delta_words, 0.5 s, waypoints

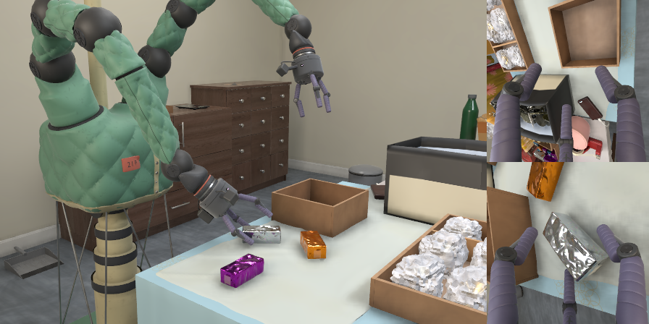R 31 407 1040, 77 64 -1, -33 38 -86, 79. L 201 145 1254, 18 90 -40, -86 35 37, 73. Camera 440, 0 23 97, 100 0 0

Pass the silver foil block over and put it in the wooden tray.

R right 0 ccw 1 close 34 L right 0
